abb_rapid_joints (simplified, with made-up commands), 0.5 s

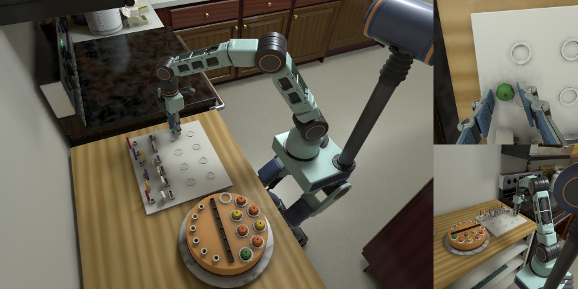R joints 14 28 -21 86 11 67 -47, 496 -251 923, 1 1 -100, -18 98 0, 39. Torso joints 228. Base. Camera 672 581 1759, -27 -61 -75, -92 39 1
MoveAbsJ [13.9,28.0,-20.7,86.3,11.0,67.3,-46.9], v10, fine, tool0;
g_MoveTo 39.3;
Set_torso [227.9];
Set_base [0.0,0.0,0.0];

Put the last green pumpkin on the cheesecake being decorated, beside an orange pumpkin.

g_MoveTo 24.0;
Set_base [-0.1,-0.1,0.0];
